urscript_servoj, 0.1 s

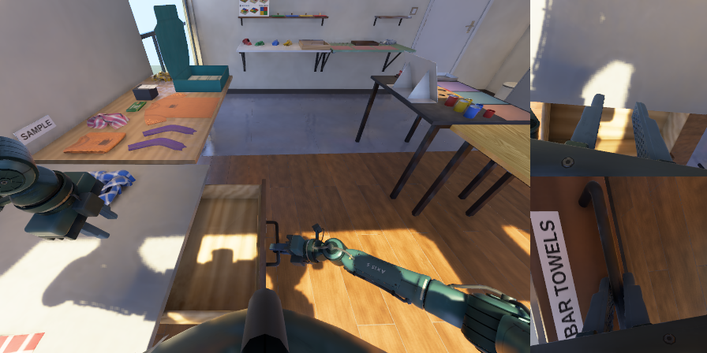R joints 30 32 -68 76 -74 21 4, 467 -34 700, 34 78 -52, 0 -56 -83, 12. L joints 72 86 -72 131 79 -80 -45, 371 341 972, 25 -1 -97, 97 0 25, 32. Torso joints 400. Base. Head 0 41. Camera 114 0 1335, 75 0 -66, 0 -100 0
servoj([0.5242, 0.5513, -1.1835, 1.3325, -1.2866, 0.3632, 0.0726]) # right
rq_move(228) # right
servoj([1.2578, 1.5055, -1.2535, 2.2813, 1.3836, -1.4004, -0.7840]) # left
rq_move(180) # left
set_torso([0.400])
set_base([0.000, 0.000, 0.0000])
set_head([-0.0008, 0.7218])

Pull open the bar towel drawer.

servoj([0.5164, 0.5699, -1.1742, 1.3456, -1.2792, 0.3680, 0.0611]) # right
rq_move(255) # right
servoj([1.2581, 1.5063, -1.2532, 2.2837, 1.3832, -1.4009, -0.7824]) # left
set_base([0.000, 0.000, 0.0003])
set_head([-0.0008, 0.7229])
